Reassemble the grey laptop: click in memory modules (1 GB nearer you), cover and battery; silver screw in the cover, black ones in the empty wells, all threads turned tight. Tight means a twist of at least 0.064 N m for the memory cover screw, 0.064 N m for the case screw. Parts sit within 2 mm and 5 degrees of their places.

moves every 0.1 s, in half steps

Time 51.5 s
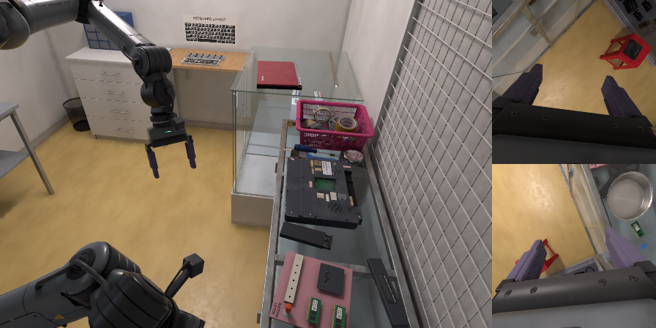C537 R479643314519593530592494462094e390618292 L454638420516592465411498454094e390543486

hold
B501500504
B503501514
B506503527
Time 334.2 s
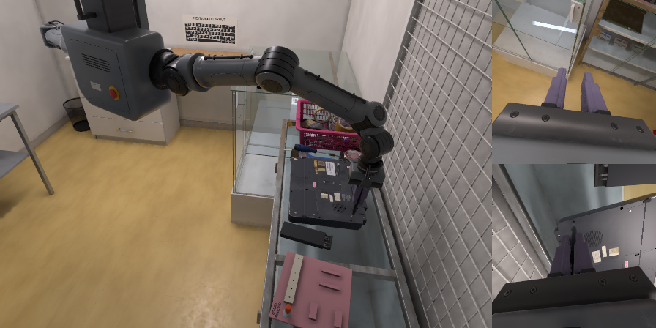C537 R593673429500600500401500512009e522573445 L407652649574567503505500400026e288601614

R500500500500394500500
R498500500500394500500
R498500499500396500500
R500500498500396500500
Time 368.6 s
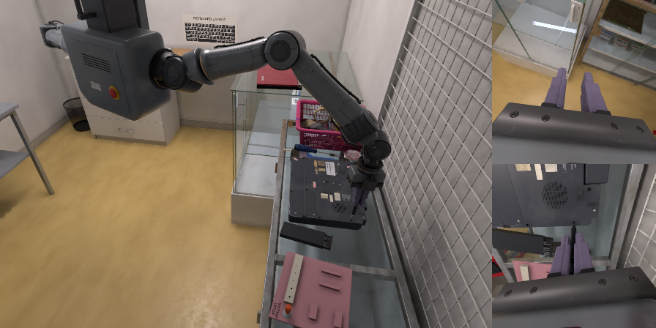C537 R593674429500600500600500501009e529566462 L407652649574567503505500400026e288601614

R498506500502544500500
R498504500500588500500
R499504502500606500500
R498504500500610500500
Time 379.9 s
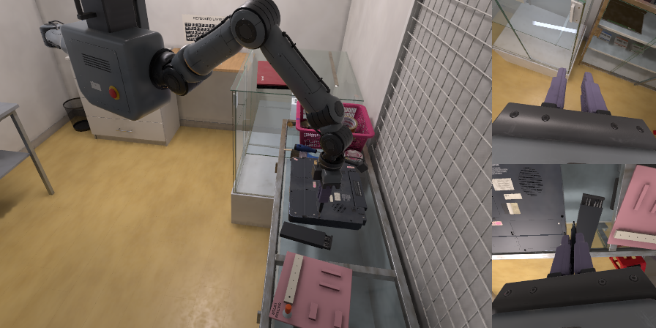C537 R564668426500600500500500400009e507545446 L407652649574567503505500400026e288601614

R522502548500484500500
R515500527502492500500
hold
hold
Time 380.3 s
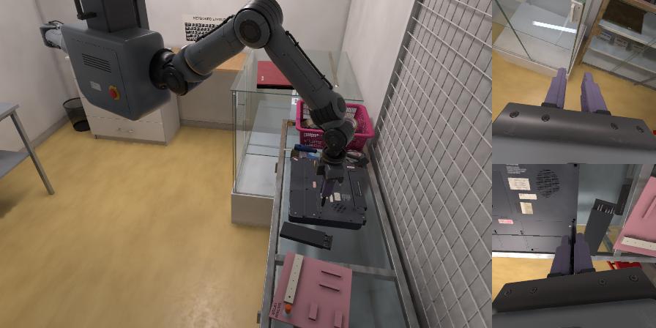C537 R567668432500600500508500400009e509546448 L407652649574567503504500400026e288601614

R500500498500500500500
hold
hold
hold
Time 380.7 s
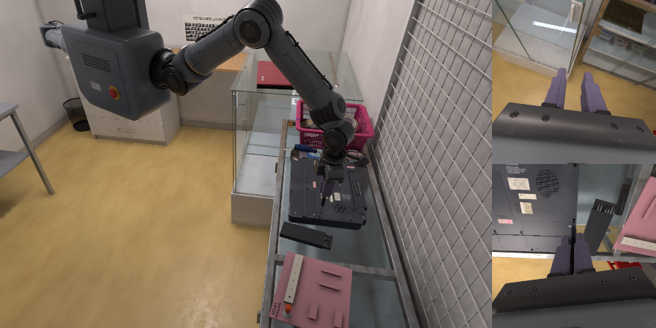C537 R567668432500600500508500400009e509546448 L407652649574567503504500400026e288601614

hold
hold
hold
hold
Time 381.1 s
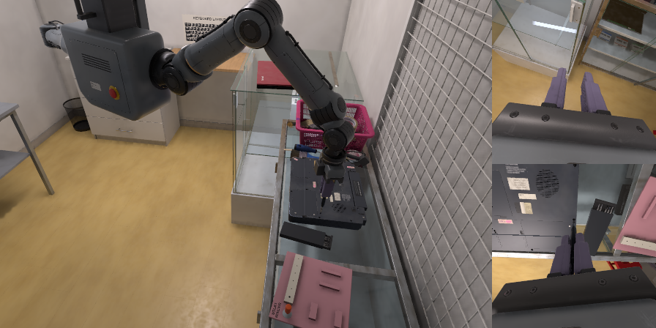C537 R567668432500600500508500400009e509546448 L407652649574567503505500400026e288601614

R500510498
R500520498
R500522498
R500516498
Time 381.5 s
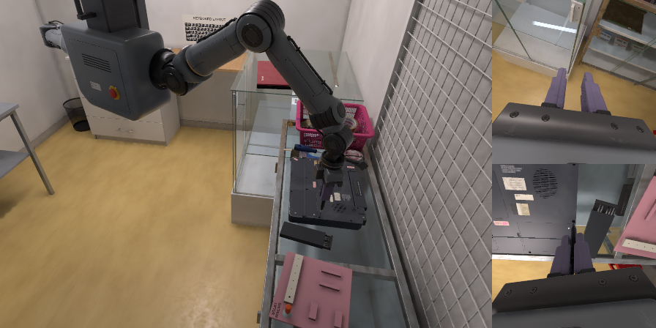C537 R567672432500600500508500400009e511548447 L407652649574567503505500400026e288601614

R501510498
R504504499
R504502499
hold
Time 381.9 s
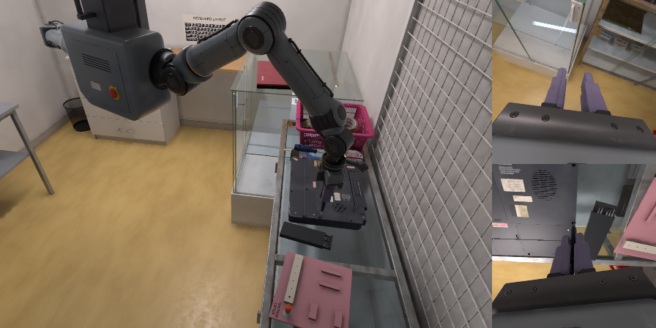C537 R567673431500600500508500400009e511549447 L407652649574567503505500400026e288601614

hold
hold
hold
R499498502
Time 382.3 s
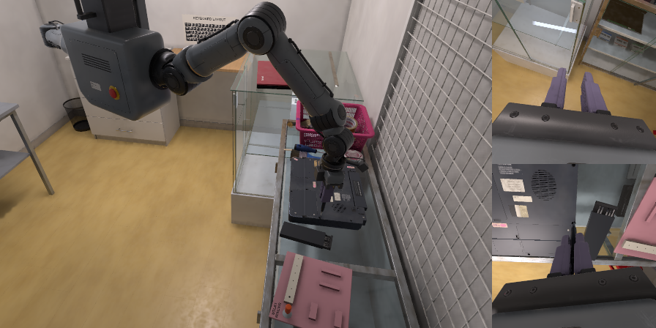C537 R567673431500600500508500400009e511549447 L407652649574567503505500400026e288601614

R499498504
R501500506
R501500506498500500500
hold
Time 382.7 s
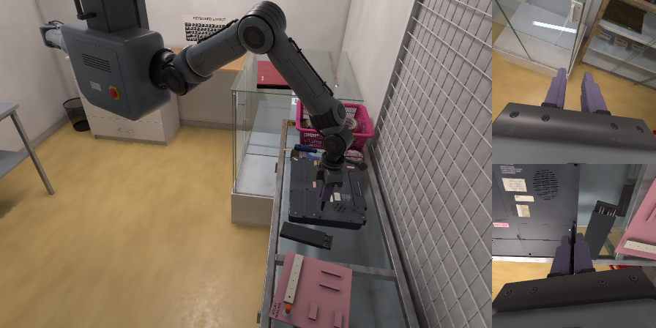C537 R567673433500600500508500400009e512549448 L407652649574567503505500400026e288601614

hold
hold
hold
hold
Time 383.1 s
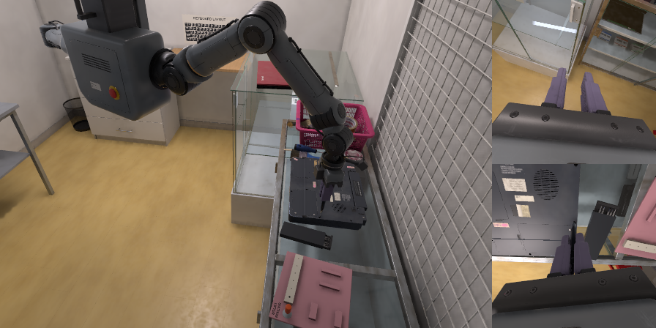C537 R567673433500600499508499400009e512549448 L407652649574567503504500400026e288601614

R498500500
R496500501
R494500501
R494500501
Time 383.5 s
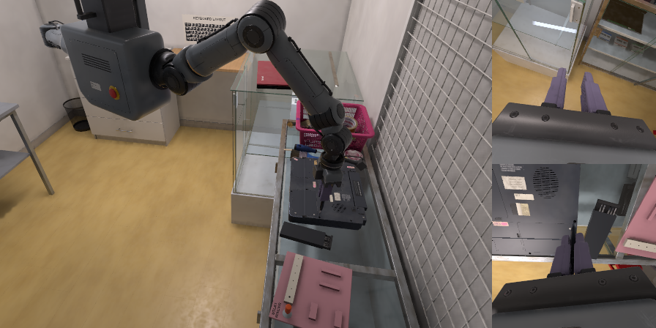C537 R566673433500600499508499400009e511548448 L407652649574567503505500400026e288601614

hold
hold
hold
hold
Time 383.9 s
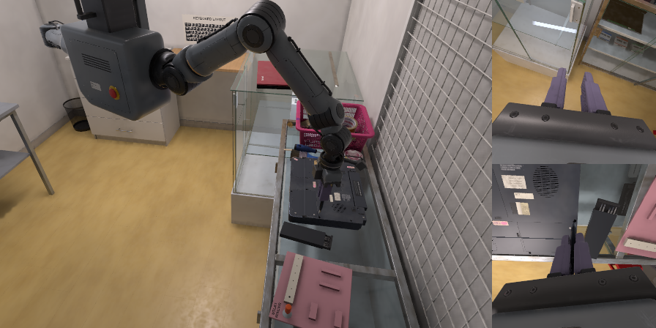C537 R566673433500600499508499400009e511548448 L407652649574567503505500400026e288601614

hold
R500502498502500500500
R501504498
hold
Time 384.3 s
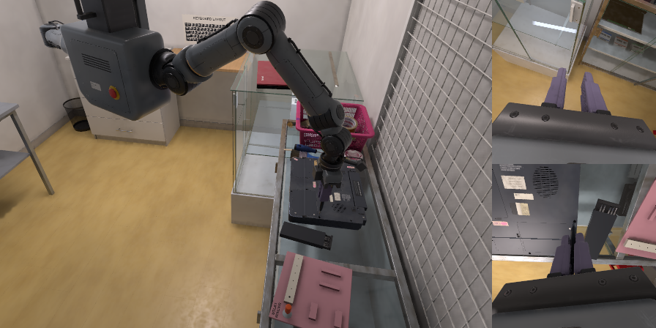C537 R566673433500600500508500400009e511549447 L407652649574567503504500400026e288601614

R500500500
R500500498
R503500495
hold
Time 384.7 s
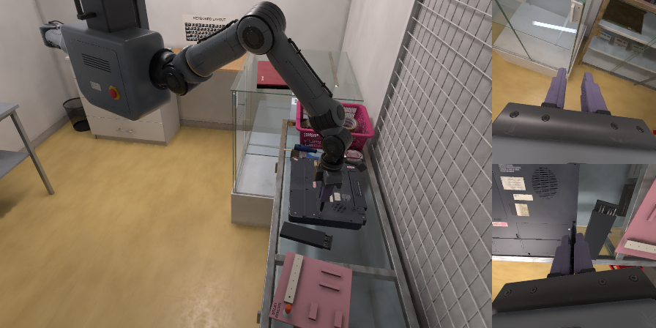C537 R567673432500600500508500400009e511549447 L407652649574567503504500400026e288601614

hold
R501498498
R503496495
hold
R501500498
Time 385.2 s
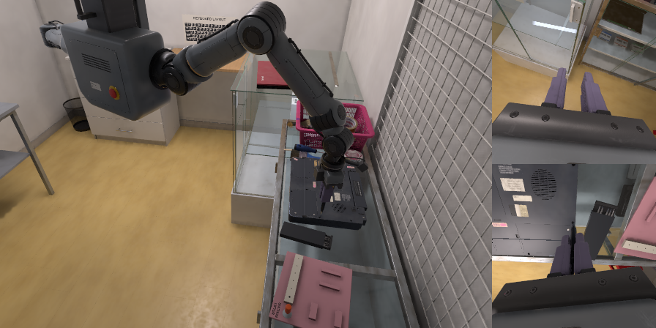C537 R567673431500600500508500400009e511549447 L407652649574567503504500400026e288601614

hold
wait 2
R500500502
R499502504
R497502505
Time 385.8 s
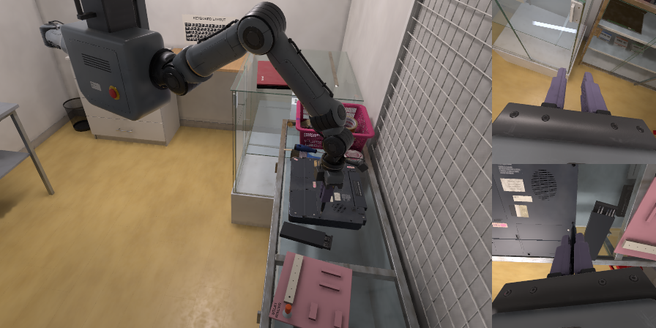C537 R567673432500600500508500400009e511549447 L407652649574567503505500400026e288601614

R497502503
R498504500
R498504500
hold
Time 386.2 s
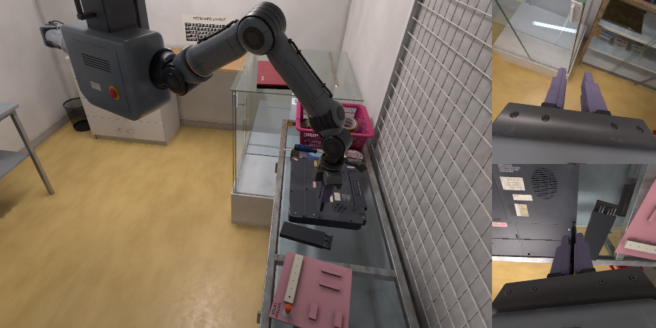C537 R567674432500600500508500400009e511549447 L407652649574567503504500400026e288601614

hold
hold
R499504502500544500500
R499504502500590500500
R500504502500604502500
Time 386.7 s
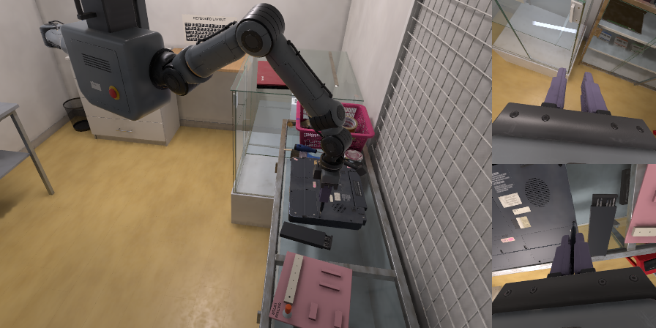C537 R567674432501600500475500403009e510550444 L407652649574567503504500400026e288601614

R500504502502604501500
R500504502500606500500
R500504500500606500500
R500504500500604500500
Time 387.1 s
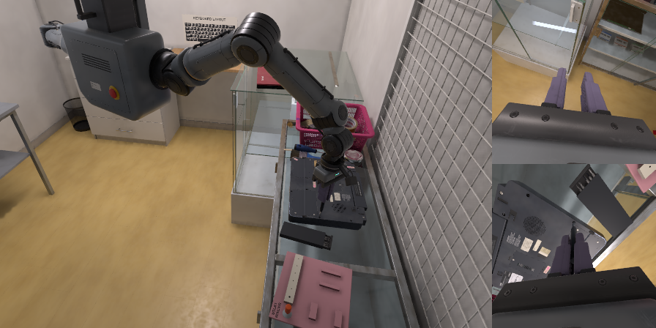C537 R567674432500600500413500451009e507554437 L407652649574567503505500400026e288601614

R500504500500606498500
R500504500500606498500
R500504500500606500500
R500504500500604500500
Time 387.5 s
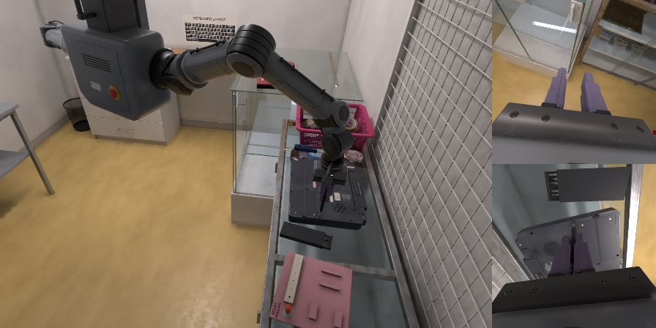C537 R567674432500600500402500519009e505559432 L407652649574567503504500400026e288601614

R500504500500604500500
R500504498502606500500
R500504498502606500500
R500504498500606500500
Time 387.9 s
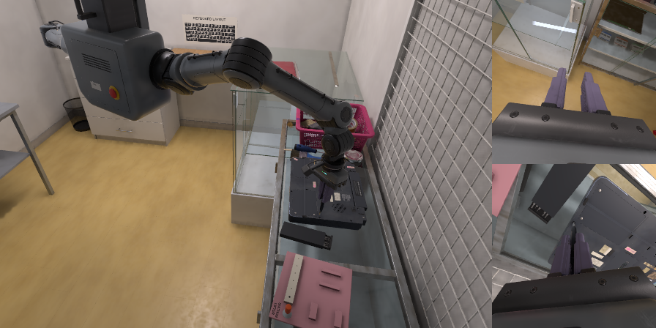C537 R567674432500600500446500584009e503564427 L407652649574567503504500400026e288601614

R500504500498606500500
R500504498500606500500
R500504498500598500500
R500504498500560500500
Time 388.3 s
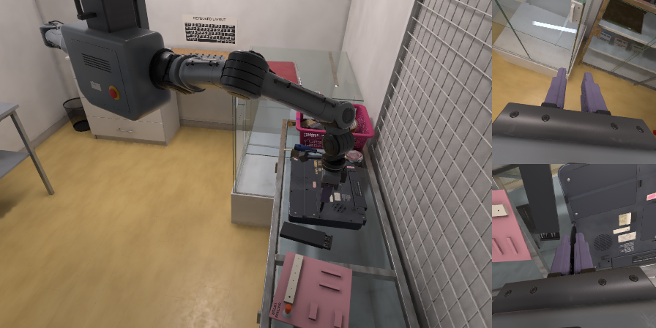C537 R567674432500600500522500598009e501570424 L407652649574567503504500400026e288601614

hold
R498504500500504498500
hold
hold
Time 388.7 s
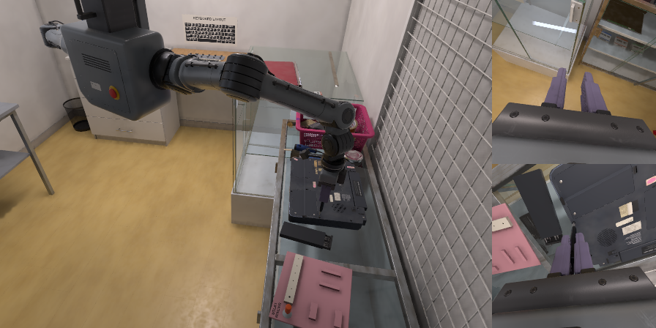C537 R567674432500600500539500592009e501570423 L407652649574567503504500400026e288601614

R501500498
R501496498500492500500
R502496500500456500500
R502496501500418500500
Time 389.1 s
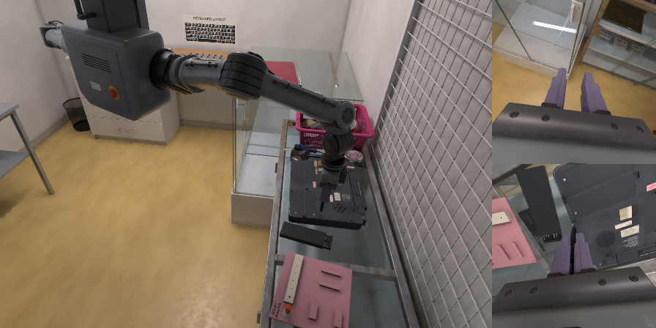C537 R567673432500600500525500597009e501569424 L407652649574567503504500400026e288601614

R500498502500402500500
R498500500500398500500
R500500500500398500500
R500500500500398500500
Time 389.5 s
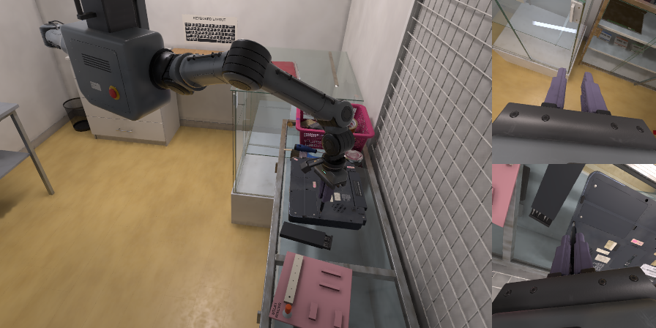C537 R567673432500600500450500587009e503564427 L407652649574567503505500400026e288601614

R500500500500398498500
R498500500500398498500
R498500500500400500500
R498500500500400500500
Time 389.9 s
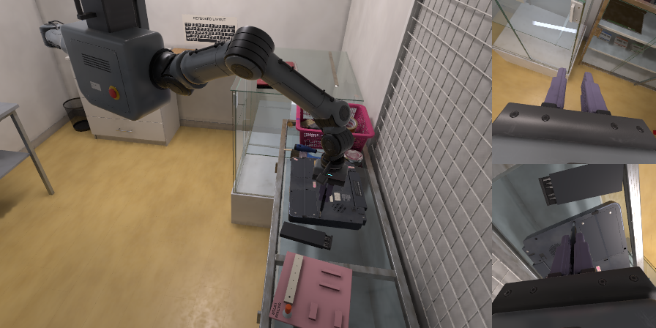C537 R567673432500600500403500526009e505558432 L407652649574567503505500400026e288601614

R500498500500398500500
R500498500500398500500
R500500500500398500500
R500500500500398498500
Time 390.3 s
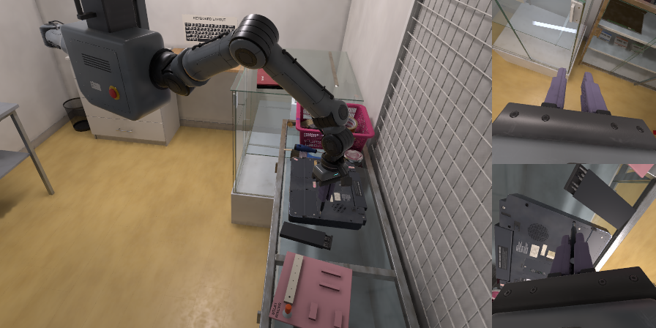C537 R567673432500600500413500450009e507554438 L407652649574567503505500400026e288601614

R498500500500398500500
R498500499500398500500
R500500498500398500500
R500500498500398500500
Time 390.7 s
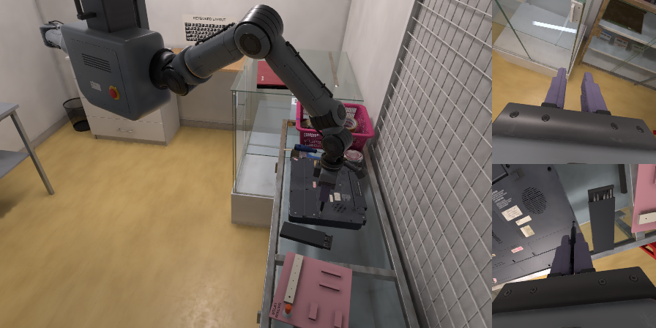C537 R567673432500600500475500403009e510550444 L407652649574567503505500400026e288601614

R500500500500398500500
R500500498500398500500
R501500498500400500500
R501498498500400500500
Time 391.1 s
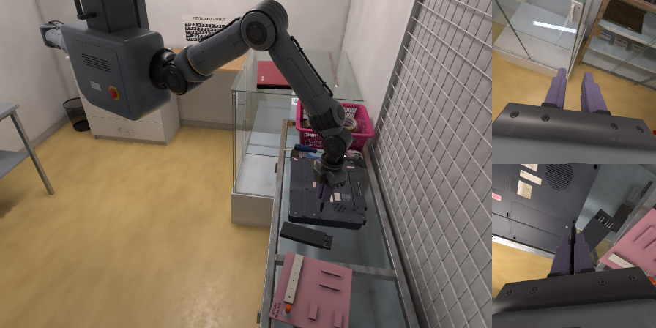C537 R567673432500600500550500414009e514548452 L407652649574567503505500400026e288601614

R502498500502398500500
R500500500502398500500
R500500500500398500500
R502500500500398500500
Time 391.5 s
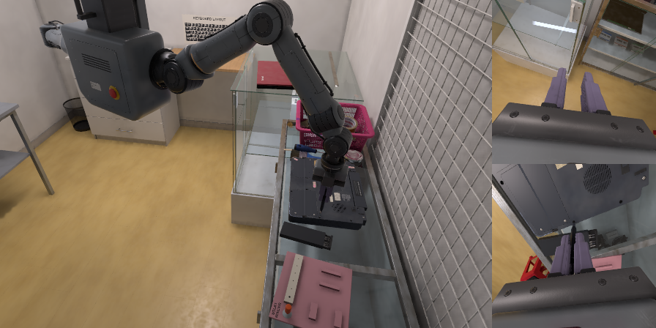C537 R567673432500600500597500475009e517547459 L407652649574567503505500400026e288601614

R502500500500398500500
R500500500500406500500
R500504500500442500500
R500508500500488500500
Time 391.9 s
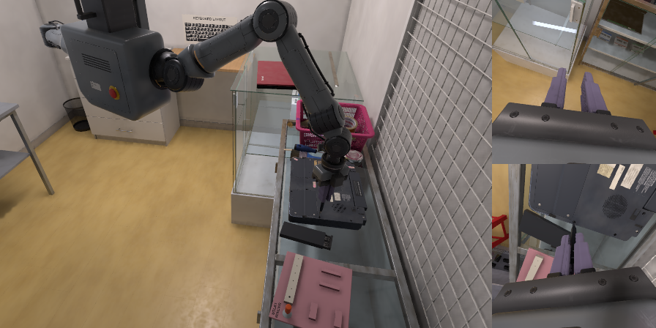C537 R567673432500600500592500538009e521549466 L407652649574567503505500400026e288601614

R498506500500544500500
R498504500500590500500
R498504500500608500500
R498504500500610500500
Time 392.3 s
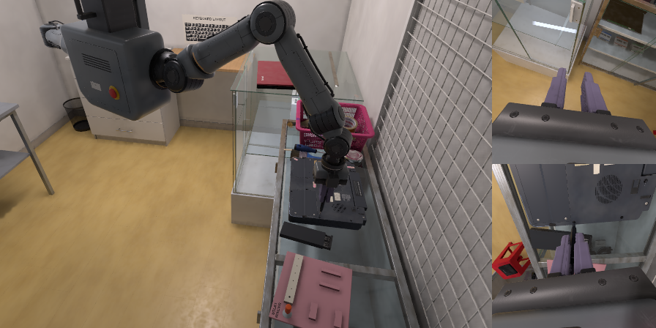C537 R567674432499600500599501485009e518548460 L407652649574567503504500400026e288601614

R498504500500612498500
R498504500500612498500
R498504500500610500500
R499504502500610500500
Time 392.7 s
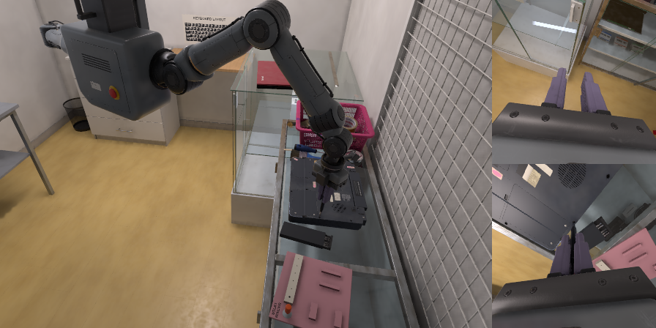C537 R567674432499600500556500417009e514548452 L407652649574567503504500400026e288601614

R499504502500612500500
R499504502500612498500
R499504502500612498500
R499504502500612500500
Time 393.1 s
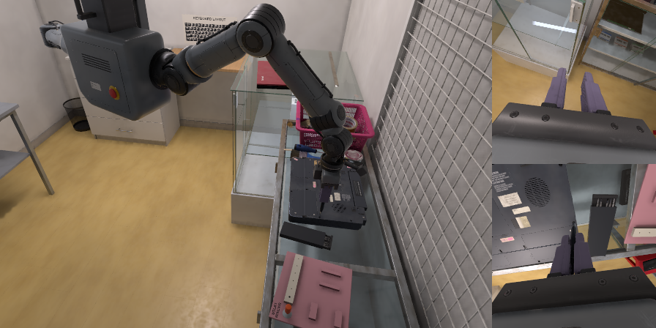C537 R567674432500600500475500403009e510550444 L407652649574567503504500400026e288601614

R500504502502610500500
R500504502502610500500
R500504502500612500500
R500504502500612500500
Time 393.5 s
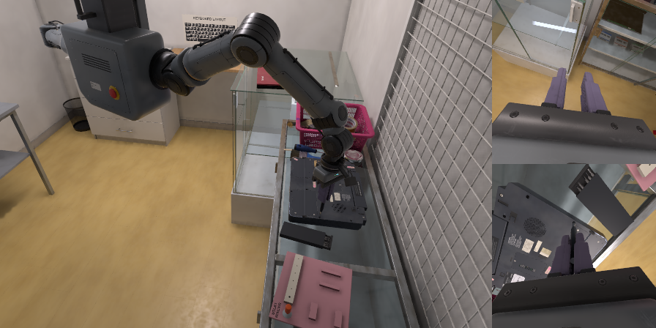C537 R567674432500600500417500445009e507554437 L407652649574567503504500400026e288601614

R500504500500610500500
R500504500500612500500
R500504500500612500500
R500504500500610498500
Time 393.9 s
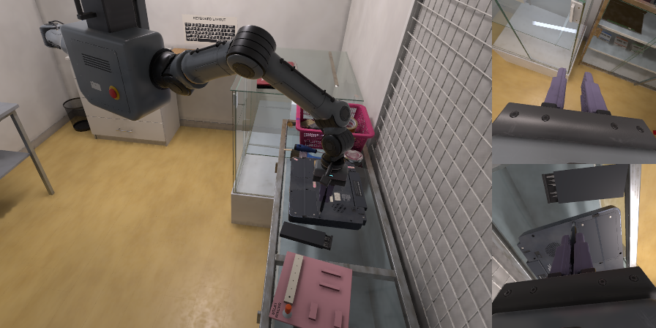C537 R567674432500600500406500535009e505559431 L407652649574567503504500400026e288601614

R500504500500610498500
R500504500500612500500
R500504500502612500500
R500504500502612500500
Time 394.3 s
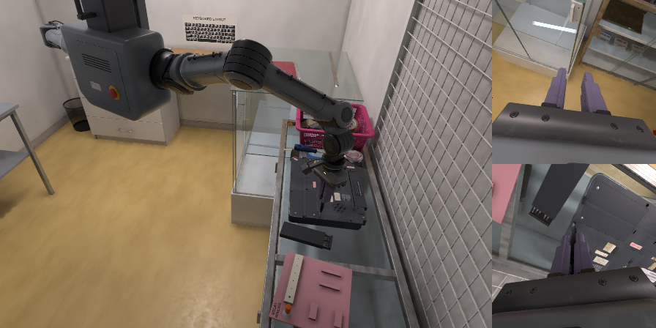C537 R567674432500600500463500593009e503565426 L407652649574567503504500400026e288601614

R498504500500610500500
R499504502500610500500
R500504500500612500500
R500504500500604500500
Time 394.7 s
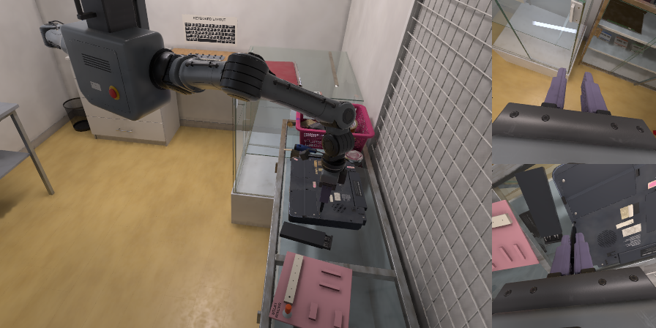C537 R567674432499600500545501589009e501571423 L407652649574567503505500400026e288601614

R499504502500564498500
R499504502500522498500
hold
R500504500502502500500
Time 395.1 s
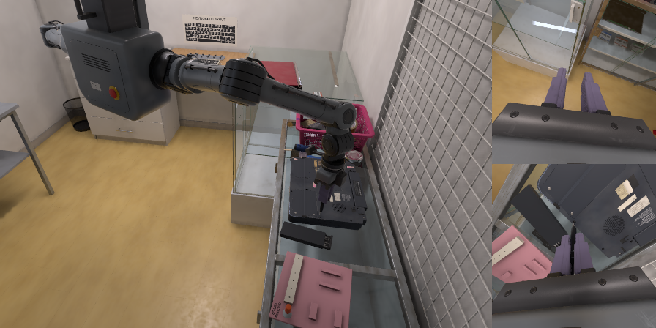C537 R567674432500600499567501574009e501573422 L407652649574567503505500400026e288601614

hold
hold
hold
R500500502
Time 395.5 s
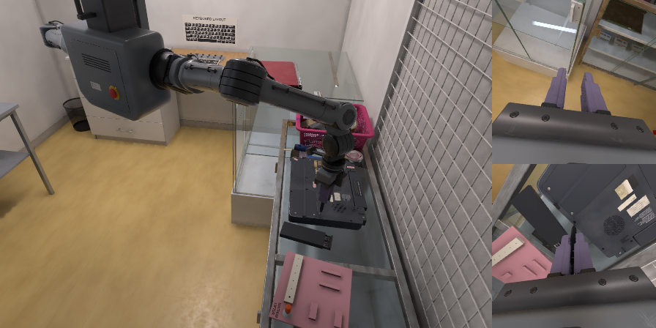C537 R567674432500600500568500574009e501573422 L407652649574567503505500400026e288601614

R500496502500494500500
R500496502500456500500
R500498502500414500500
R500498502500396500500
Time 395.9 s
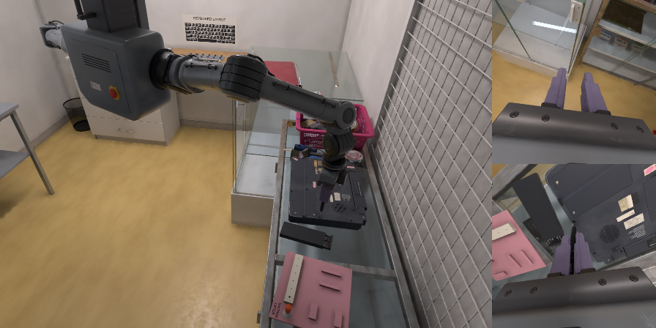C537 R567673432500600500539500592009e501570423 L407652649574567503505500400026e288601614

R500498502500392500500
R500500502500392500500
R500500500500392500500
R500500500500392500500
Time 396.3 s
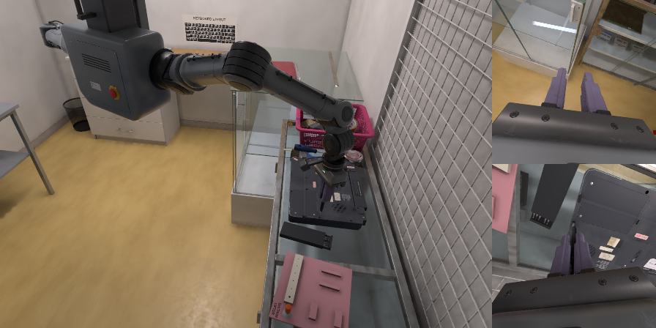C537 R567673432500600500458500591009e503564427 L407652649574567503505500400026e288601614

R500500500500392498500
R498500500500392500500
R498500500500392500500
R500500502500394500500
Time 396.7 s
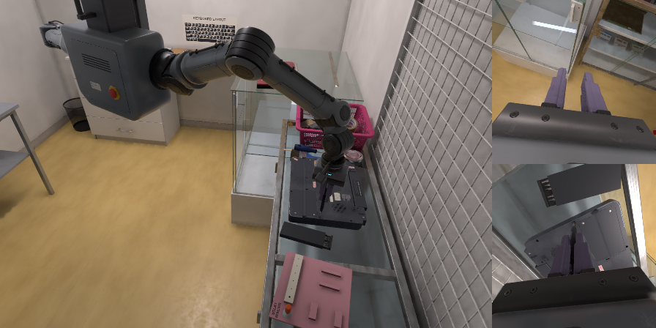C537 R567673432500600500408500540009e505559432 L407652649574567503505500400026e288601614

R500500500500392500500
R500498500500392500500
R498498500500394500500
R498500500500392500500
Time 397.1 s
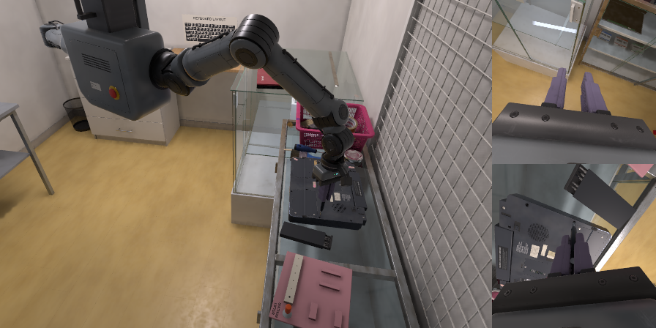C537 R567673432500600500413500450009e507554438 L407652649574567503505500400026e288601614

R498500499500392500500
R500500498502392500500
R501500498502392500500
R500500498500392500500
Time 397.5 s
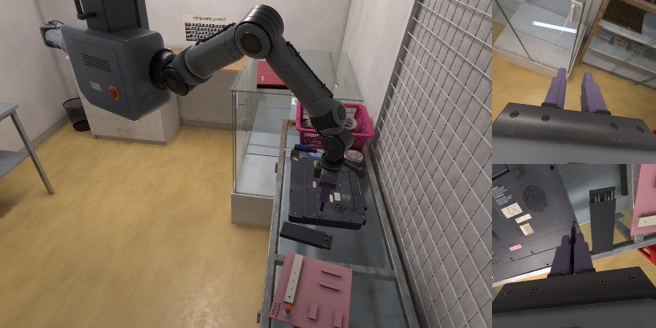C537 R567673432500600501479500402009e510550445 L407652649574567503505500400026e288601614

R500500500500394498500
R500500500500394500500
R500500498500392500500
R501498498500392500500
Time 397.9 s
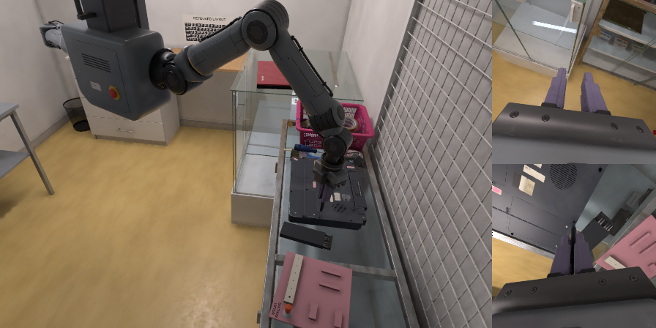C537 R567673432500600500558500419009e514548453 L407652649574567503505500400026e288601614

R501498498500392500500
R502500500500392500500
R500502500500392500500
R500500500500392500500
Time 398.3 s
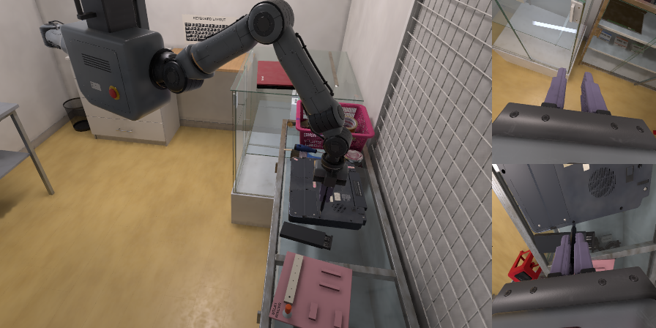C537 R567673432500600500599500488009e518548461 L407652649574567503505500400026e288601614

R502500500500400500500
R502504500500438500500
R500506500500488500500
R498506500500544500500
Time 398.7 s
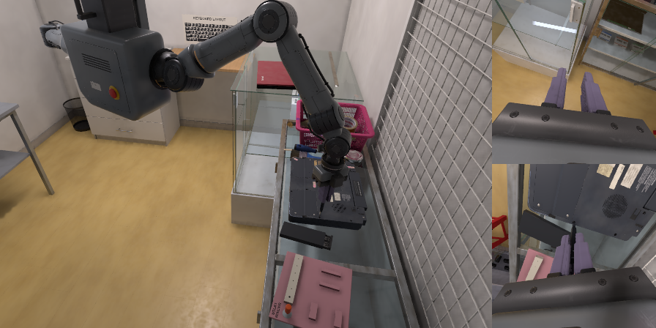C537 R567674432500600500594500534009e521549465 L407652649574567503505500400026e288601614

R498504500500588500500
R498504500500606500500
R498504500502610500500
R499504502502612500500
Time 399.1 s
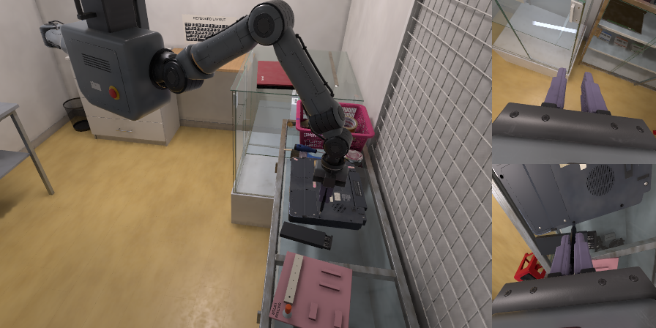C537 R567674432499600500592501462009e517548458 L407652649574567503504500400026e288601614

R499504502500612500500
R499504502500612500500
R499504502500610498500
R499504502500610498500
